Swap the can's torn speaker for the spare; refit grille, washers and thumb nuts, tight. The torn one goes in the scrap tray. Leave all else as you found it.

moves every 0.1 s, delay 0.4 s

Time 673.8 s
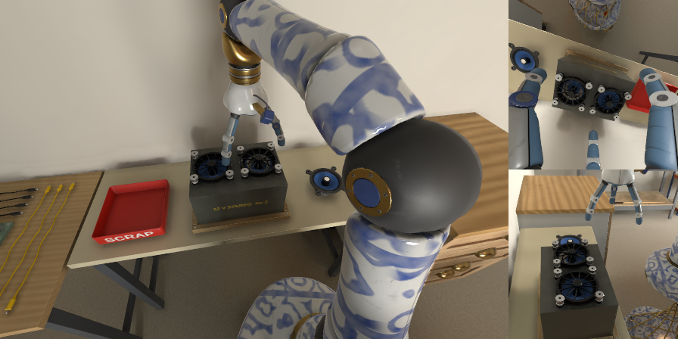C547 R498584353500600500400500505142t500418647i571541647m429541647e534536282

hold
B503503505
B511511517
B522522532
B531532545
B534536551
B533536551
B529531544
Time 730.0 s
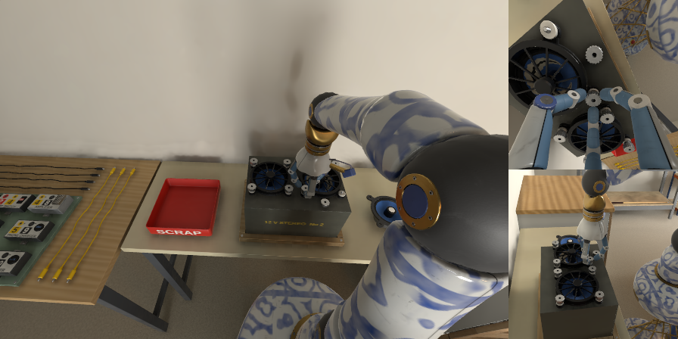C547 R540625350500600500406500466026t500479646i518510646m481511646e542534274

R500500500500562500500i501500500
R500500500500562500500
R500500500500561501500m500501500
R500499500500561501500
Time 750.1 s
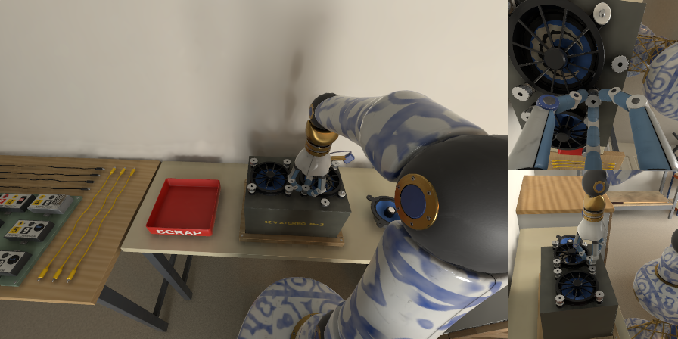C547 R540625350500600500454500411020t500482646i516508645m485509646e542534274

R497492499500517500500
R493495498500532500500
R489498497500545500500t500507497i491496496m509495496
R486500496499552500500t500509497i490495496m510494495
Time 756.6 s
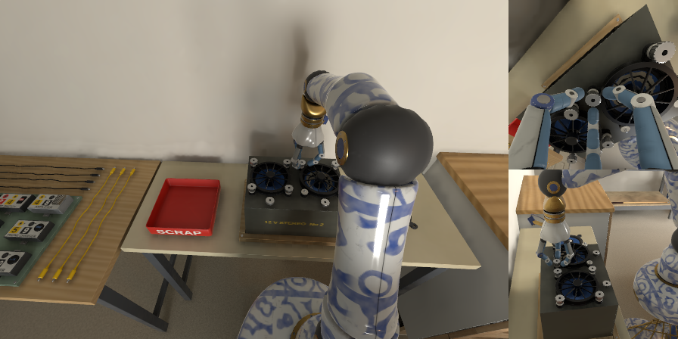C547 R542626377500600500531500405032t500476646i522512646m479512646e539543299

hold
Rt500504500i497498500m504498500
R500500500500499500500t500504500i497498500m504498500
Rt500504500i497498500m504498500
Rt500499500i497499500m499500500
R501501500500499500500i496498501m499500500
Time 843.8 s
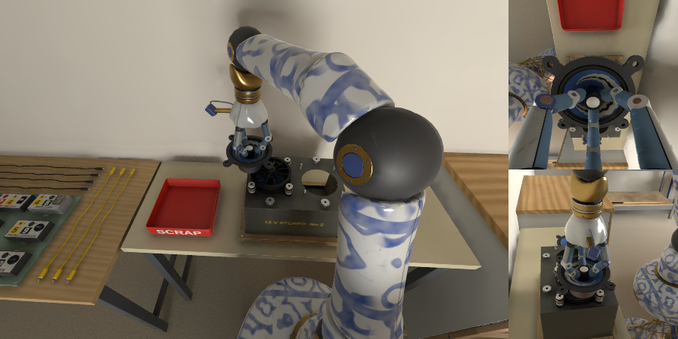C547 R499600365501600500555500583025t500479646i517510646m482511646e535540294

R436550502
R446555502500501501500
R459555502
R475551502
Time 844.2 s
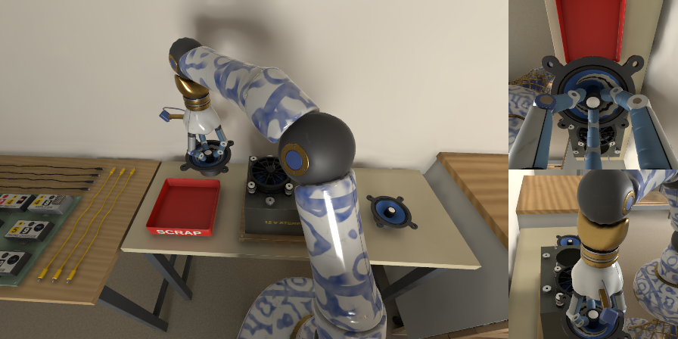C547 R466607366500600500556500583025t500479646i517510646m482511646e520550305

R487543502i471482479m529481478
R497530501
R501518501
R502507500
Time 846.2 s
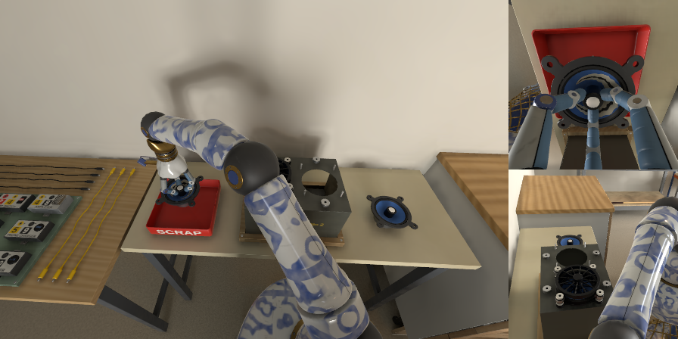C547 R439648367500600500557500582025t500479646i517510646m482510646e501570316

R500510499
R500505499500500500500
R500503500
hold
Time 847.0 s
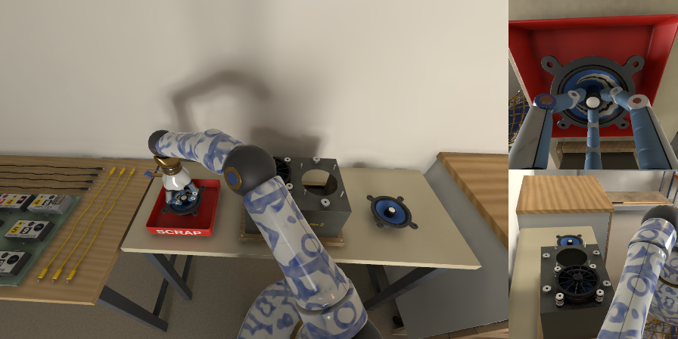C547 R439661367500600500556500583025t500479646i517510646m482510646e500574318

Rt500499500i499500500m501500500
Ri501500500m499500500
R500499500500499500500t500499500i501501500m499501500
R501497500t500499500i501501500m499500500
R501494500t500498499i502501499m498501499
R500489500t500494500i505503500m495503500
R500485500t500494500i505503500
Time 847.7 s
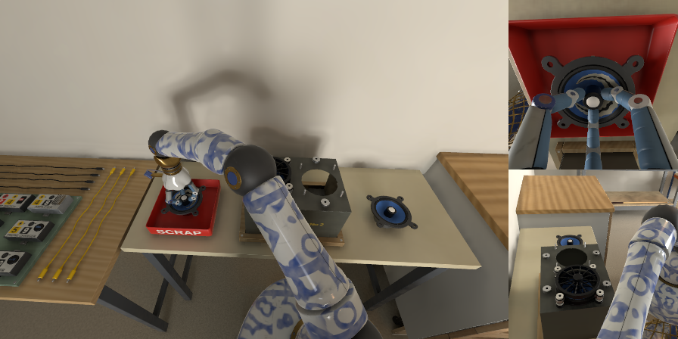C547 R439661367500600500556500583029t500477646i519511646m480512647e500574318

R503473499t500496501
R509461499
R521450498
R534445498
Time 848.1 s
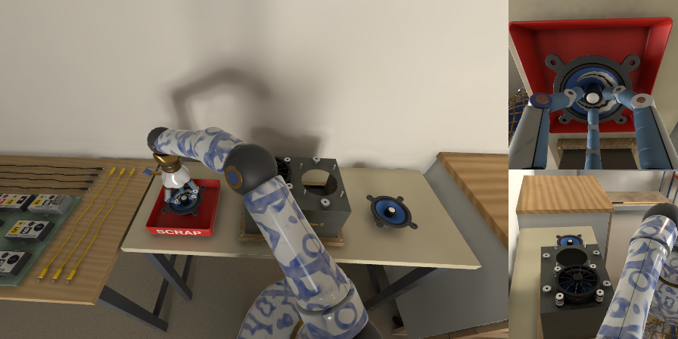C547 R439658367500600500556500583037t500473646i522513646m477513646e501573318

R551441497
R565443496
R574450495
R578458495
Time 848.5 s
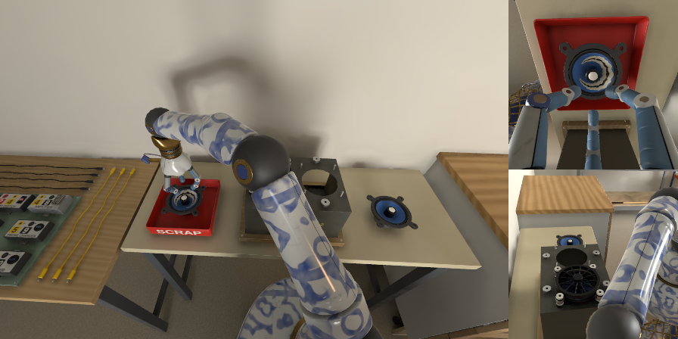C547 R446641366500600500556500583042t500471647i525515646m475515647e505565315

R579472495e541473468
R580484494
R581494495
R580498495
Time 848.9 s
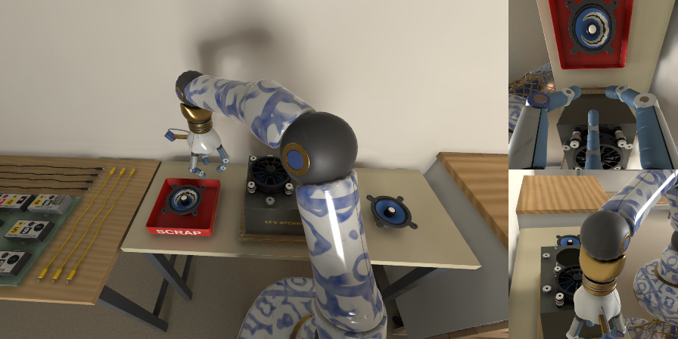C547 R473618365499600501556500583042t500471647i525515646m475515647e523548304

R580500495499499499500
R581500495
R581501495
R580501495
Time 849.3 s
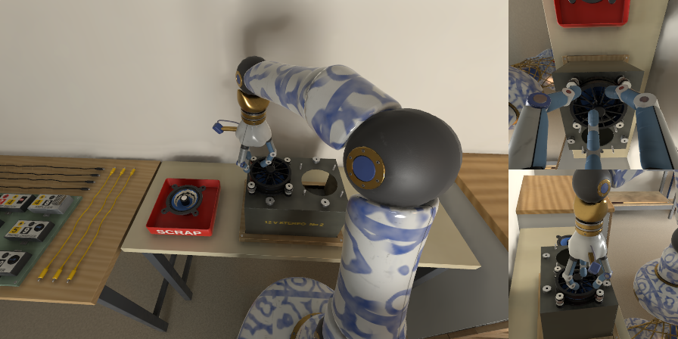C547 R506612362499600501556500583042t500471647i525515646m475515647e537538290

R581501495
R581500495500500499500
R581501495
R580504495
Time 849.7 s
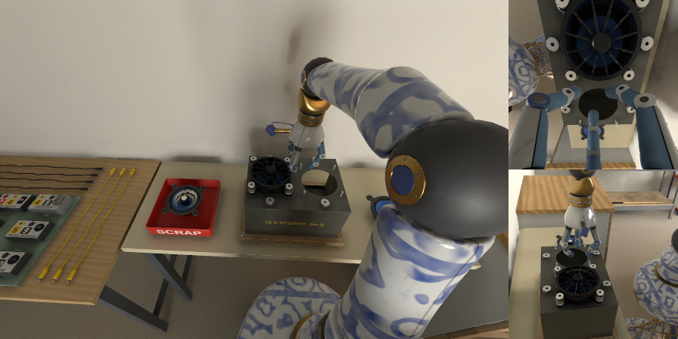C547 R539612360499600500555501584042t500471647i525515646m475515647e544535280

R581513495
R580523495
R577537495
R571548495e538519521
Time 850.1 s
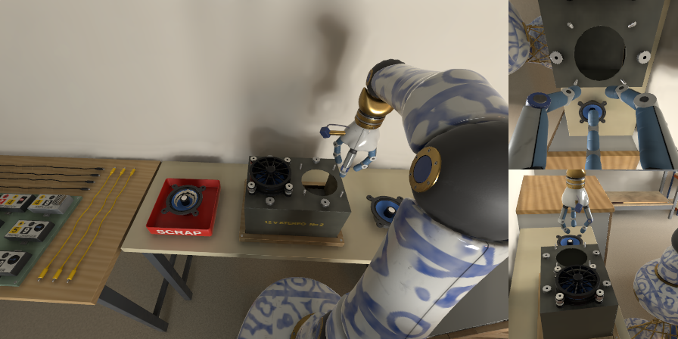C547 R568612358499600500555501584042t500471647i525515646m475515647e550536280

R558555496
R545557497
R527554499
R514547499
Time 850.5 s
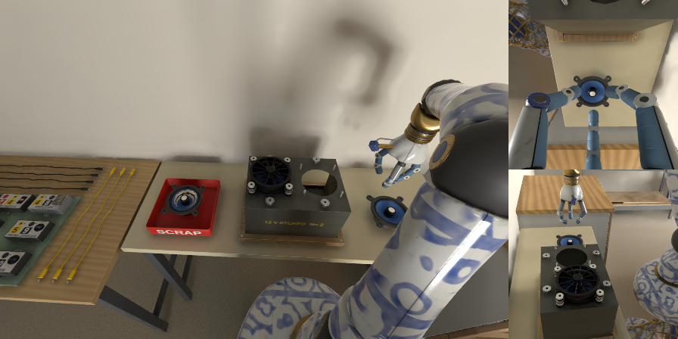C547 R605624356499600500555501584042t500471647i525515646m475515647e562540288

R505534500
R501521500
R500510500
hold
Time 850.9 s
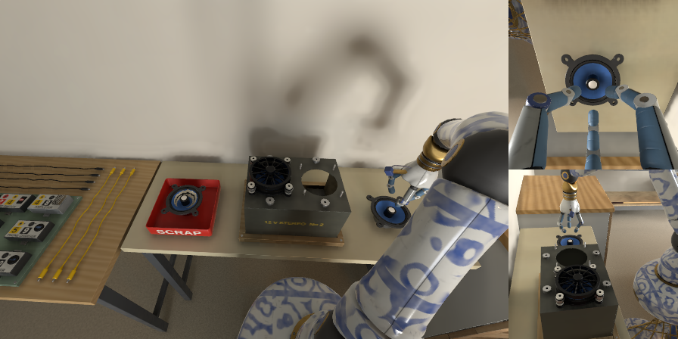C547 R621647354499600499555501584042t500471647i525515646m475515647e575549296

hold
hold
hold
hold
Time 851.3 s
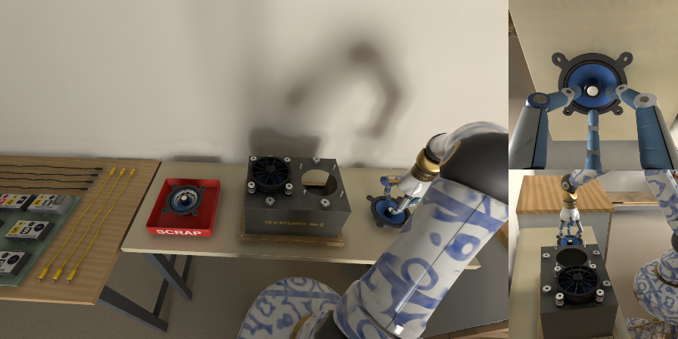C547 R622655354499600500555501584042t500471647i525515646m475515647e578552299

hold
R499500500
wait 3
R500504500
R500508500
R500513500
R499517499
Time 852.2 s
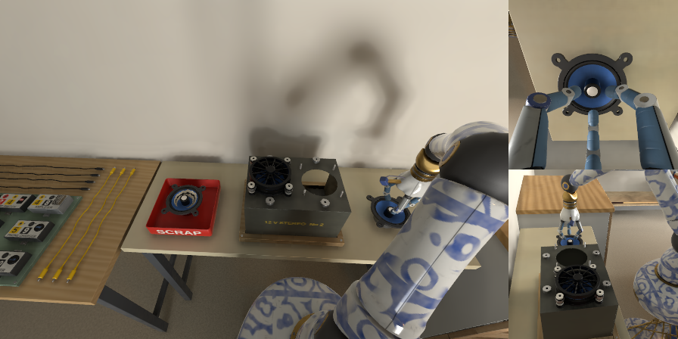C547 R622655354500600500555500584042t500471647i525515646m475515647e578552299

R499516499
R499510499
R500504500
hold
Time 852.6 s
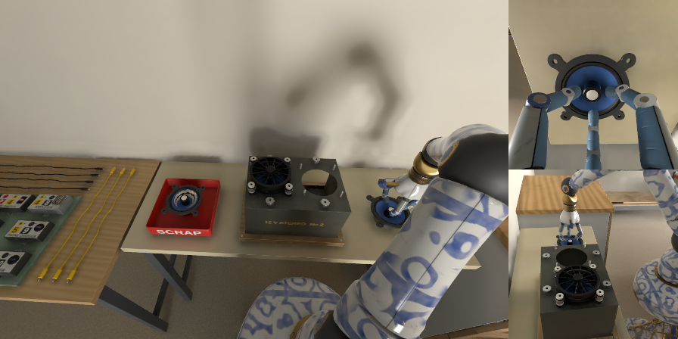C547 R622659354499600500555500584042t500471647i525515646m475515647e579553300

R500500500
hold
Rt500503500i498499500m502498500
Rt500505500i496498500m504497500
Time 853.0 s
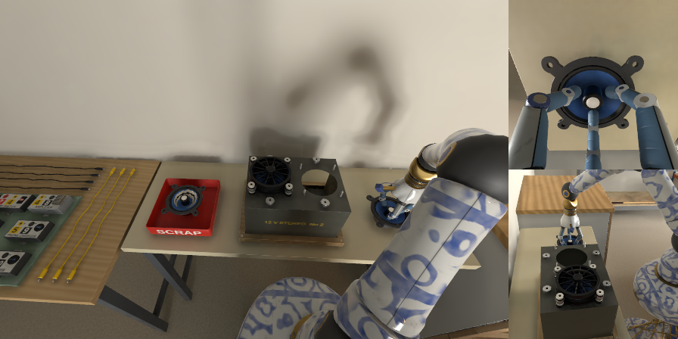C547 R621663354500600500555500584042t500471647i525515646m475515647e580555301

Rt500505500m504497500
R500500500500499499500t500505500i496498500m505498500
Rt500505500i496498500m505498500
Rt500505500i496497500m505498500
Rt500500499i496497500m500500499
Rt500502499i500499500m502498499
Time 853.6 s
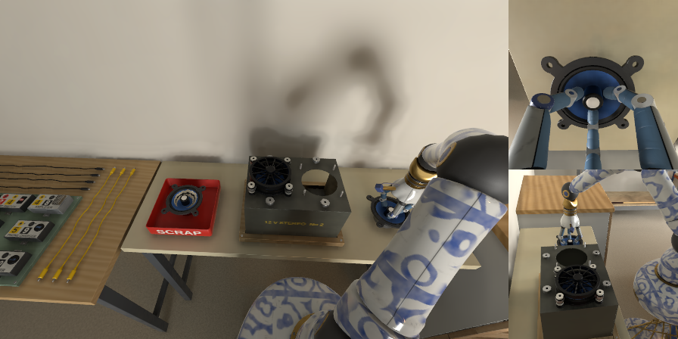C547 R621663354500600500555500584034t500475647i522513646m478512647e580555301

Rt500512495i488493494m514491493
Rt500521491i479488487m524486486
Rt500521490i477487486m525486485
R500499500m524486486
R500497500m523485486
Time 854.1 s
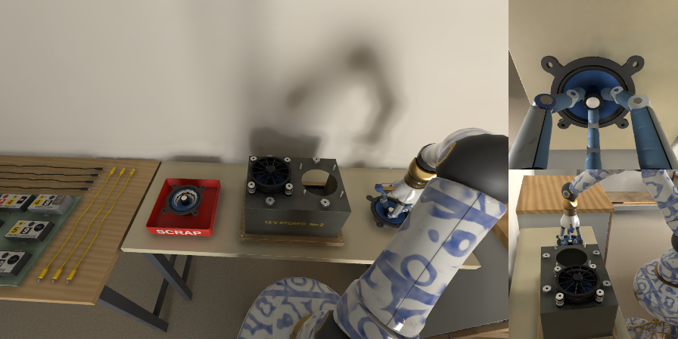C547 R621663354500600500554500584027t500478647i519511646m481511647e579554301

R500495500t500519491
R500490500t500520490i477487486m525484485
R500483500t500523488i474485483m528482482
R500471500t500525486i471484480m530481479
R499460500t500526485i470483478m531480477
R497447500
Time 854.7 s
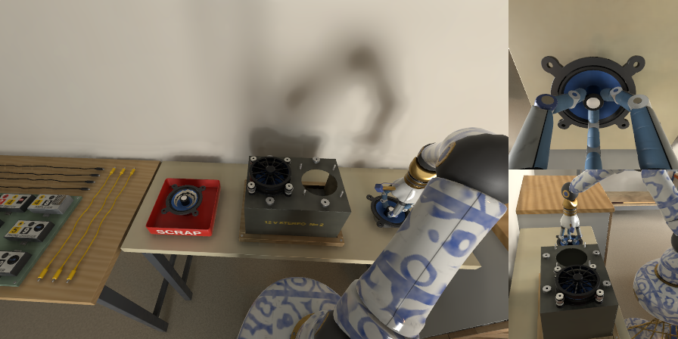C547 R621662354500600500554500584025t500480646i518510646m482511646e579554301

R491442500
R480440502
R467441504
R452442506500500501500
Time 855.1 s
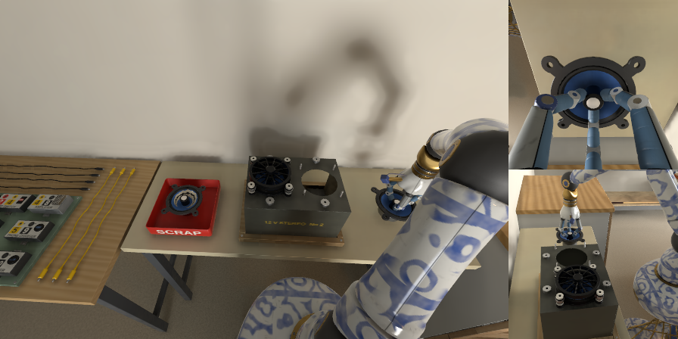C547 R621649354500600500554500584025t500480646i517510646m482511646e576551298

R442444507
R437451508
R436461508
R435476509
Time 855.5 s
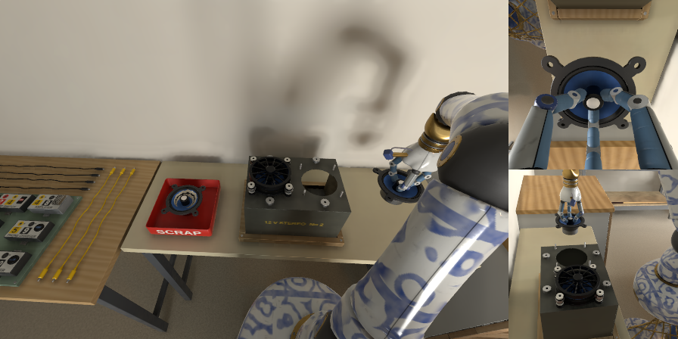C547 R611625355501600500554499584025t500480646i517511646m482511646e567543291

R436487508
R438494507
R445498506500501501500
R457503506
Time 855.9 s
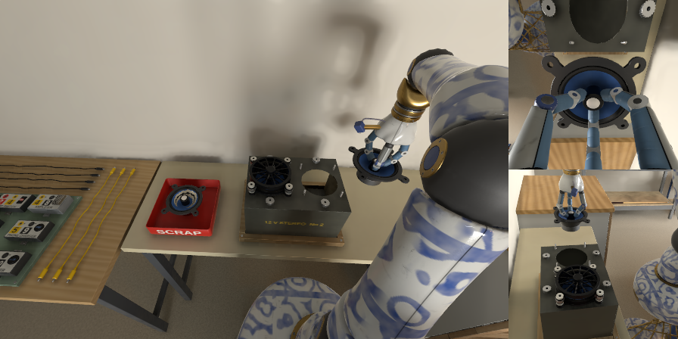C547 R585607359501600500554499584025t500480646i517511646m482511646e555537284

R470508504
R484517502
R494524501
R499523500
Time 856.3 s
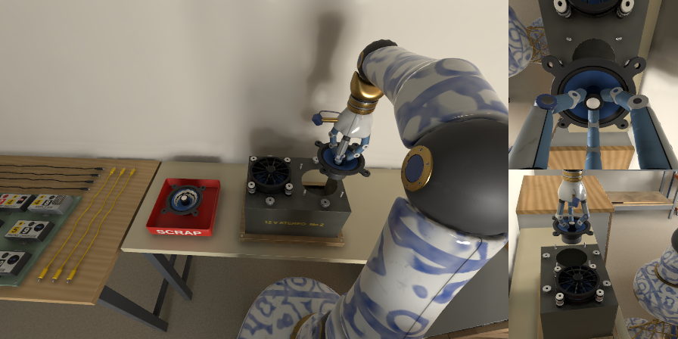C547 R561605362500600500555499584025t500480646i517511646m482511646e549536281

R500515499
R500507499500500500500
hold
hold
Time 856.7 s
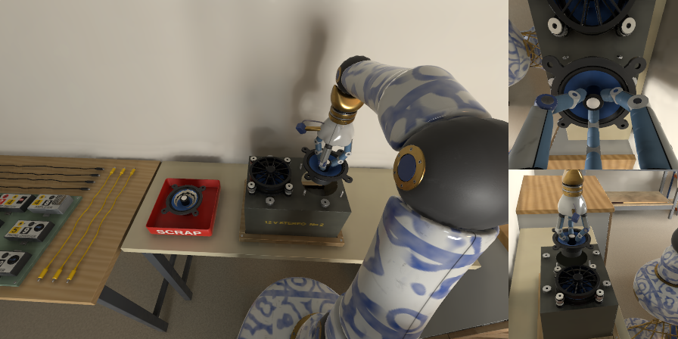C547 R554614363500600500555500584025t500480646i517511646m482511646e547536283

hold
hold
R500501500
R500506500499499499500
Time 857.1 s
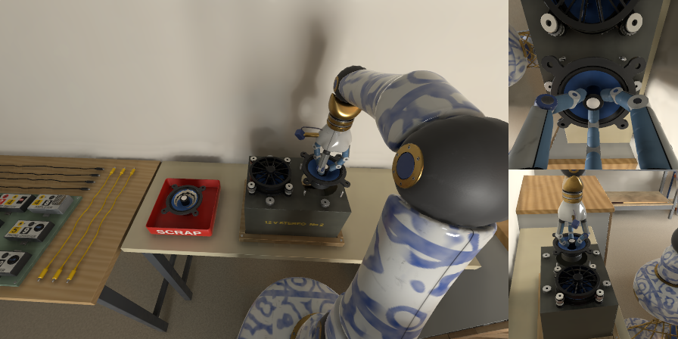C547 R554617363500600500555500584025t500480646i517511646m482511646e547536283

R500512500
R500516500500498499500
R500514500500499499500
R499509499499499499500
R500505500
R500503499
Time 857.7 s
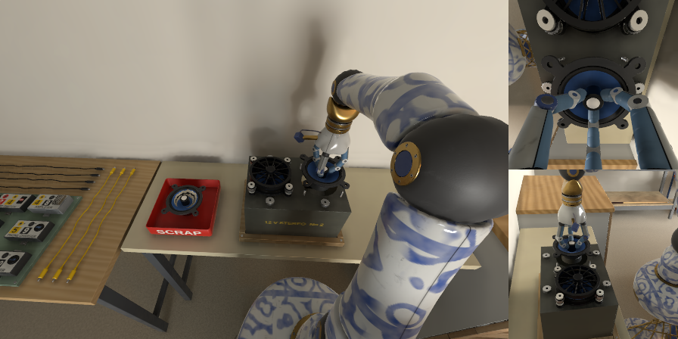C547 R555620363501600499554500584025t500480646i517511646m482511646e548537285

R501503499
R500503500
Rt500525486i471483479m531479476
hold
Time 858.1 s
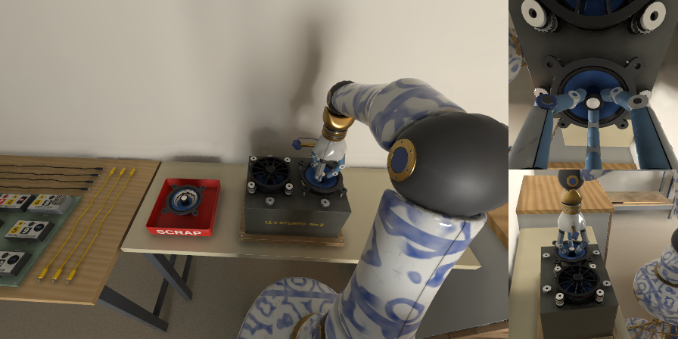C547 R554626363502600498553500585025t500480646i517511646m482511646e548537286

hold
hold
R500501499
R500504499e504501501
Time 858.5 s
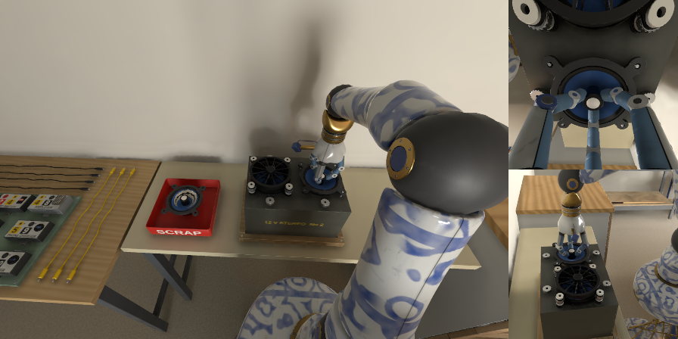C547 R554628363502600498553500585025t500480646i517511646m482511646e548538287

R500505500
R500505500
R500505500
R500504500
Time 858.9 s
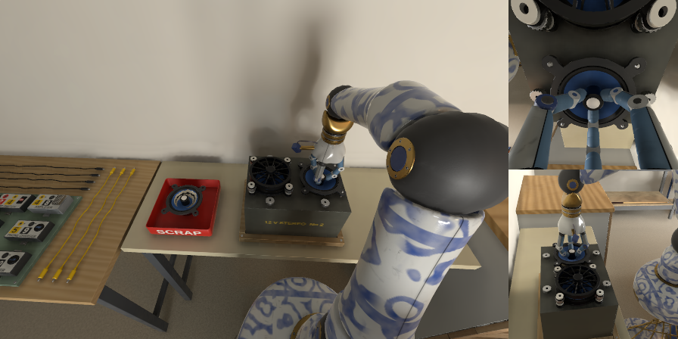C547 R554629363502600498553500585025t500480646i517511646m482511646e548538287

hold
R500500499
hold
hold
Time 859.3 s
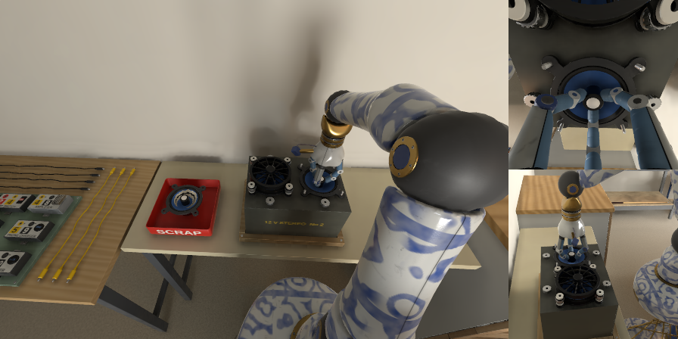C547 R555632363502600498553500585025t500480646i517511646m482511646e549538288

R500501500t500513494i484491491m518489490
Rt500501500i499500500m501500500
Rt500499500i501500500m499500500
R500500500t500499500i501501500m499500500
R500494500t500498500i501501500m499500500
R500487499t500498500i502501500m498501500
R500482499t500493499i506503500m494503499
R500483500m495503499
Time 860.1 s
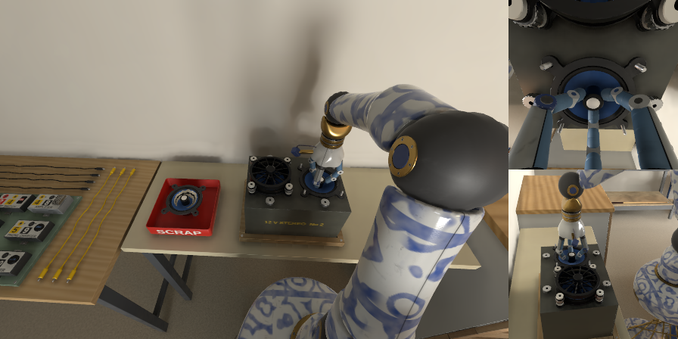C547 R555632363502600499553500585028t500478647i518512646m480512647e549538289

R500489500t500496500
Rm499501500
hold
hold
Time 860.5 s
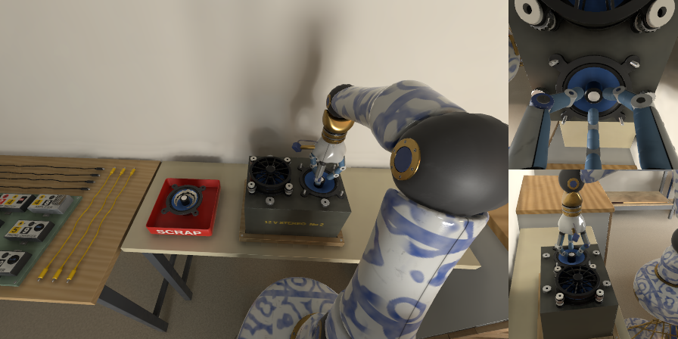C547 R555627363502600499553500585034t500475647i521513646m478513647e549538287

R500495500t500494500i506503500m495503500
R500488500t500488500i511506500m490506500
R499480500t500483500i515508500m486508500
R498476500t500482500i516509500m484509500
R491480501t500482500i516509500m484509500
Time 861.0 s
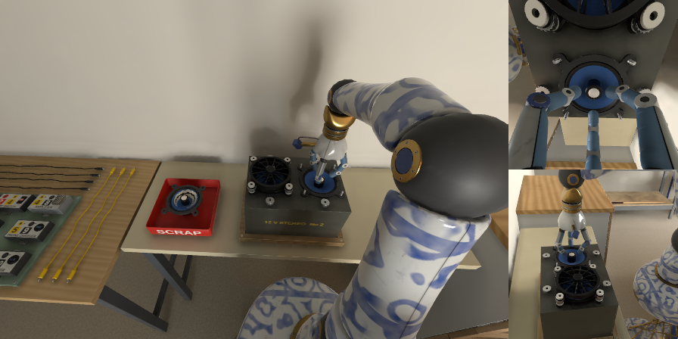C547 R555625363502600498553500585042t500471647i525515646m474515646e549537286

R481488501501500501500t500482500i516509500m483509500
R468495501t500482500i516509500m483509500
R457499501t500483500i517509500m484509500
R447500502500501500500t500487500i515509500m485509500
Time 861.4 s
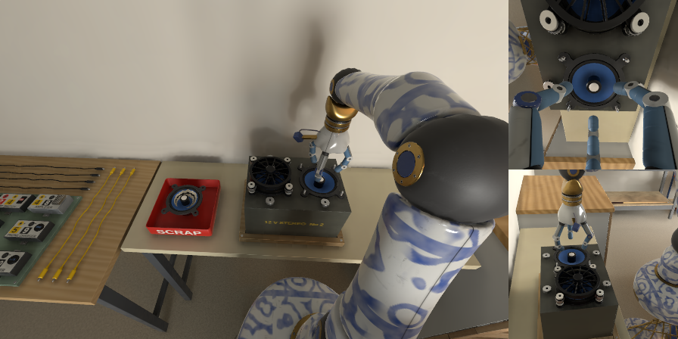C547 R554617363502600499553500585074t500454647i539523646m461522646e548537284

R443500503t500488500
R448500502500501501500t500493500
R456500502t500497500
R470500501t500501500
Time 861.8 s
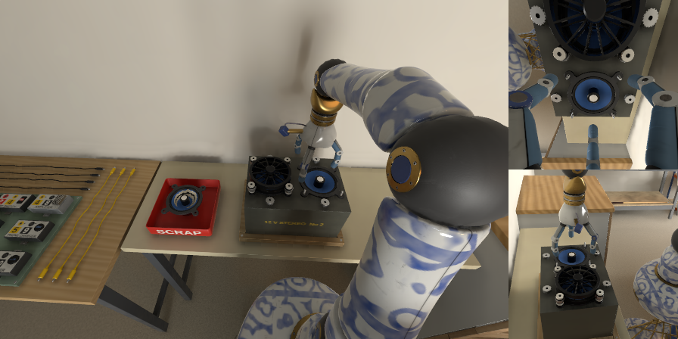C547 R542614363501600500553500585120t500431647i558534647m441534647e545536284

R482499501
R492499500
R497500500500500501500
hold
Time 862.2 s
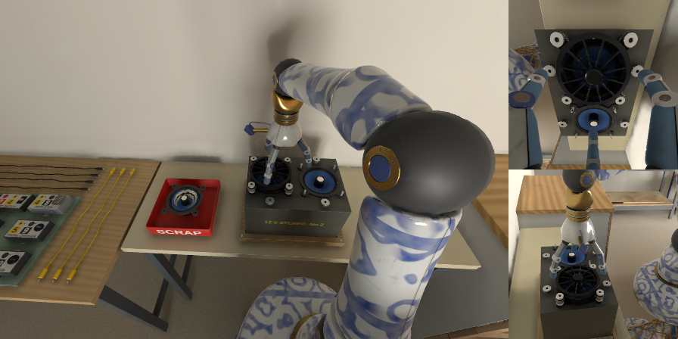C547 R522614364502600499554500584142t500420647i568540647m431540647e541537287

R501500500
hold
hold
hold
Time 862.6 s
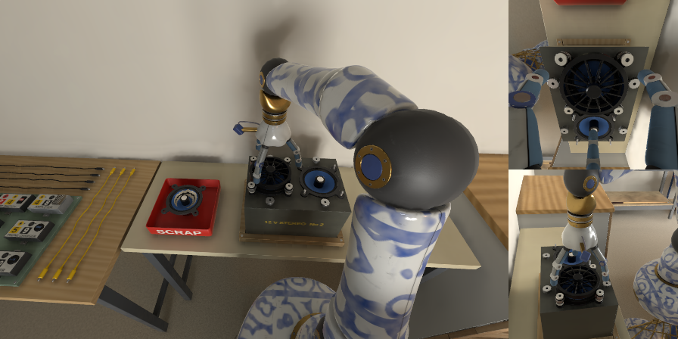C547 R515614365501600500554500584142t500421647i568540647m431540647e540538289

R500503500
R501508500
R501515501500501500500
R502519501
R501516500501501500500
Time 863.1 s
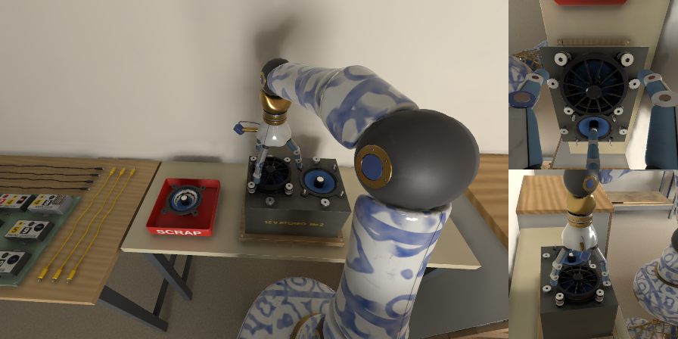C547 R515614365500600500554500584142t500421647i568540647m431540647e540538288

R501511500
R501505500
hold
hold
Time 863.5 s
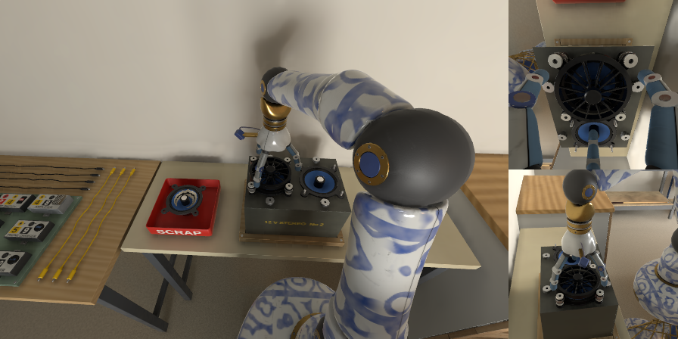C547 R515620365500600499555500584142t500421647i568540647m431540647e540538290

hold
Rt500505500i496497500m504498500
hold
Ri496497500m504498500
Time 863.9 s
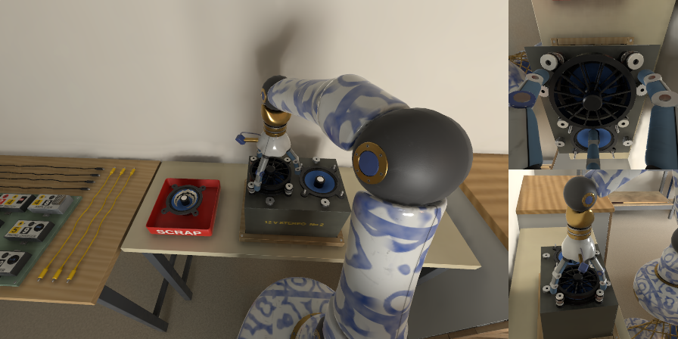C547 R516623365500600500555500583142t500421647i568540647m431540647e540538290

Rt500502500i496498500m503498500
Rt500502500i496498500m503498500
Rt500502500i496498500m503498500
Rt500498500i501500500m503498500
Rm503498500
Rm503498500
Rm503498500
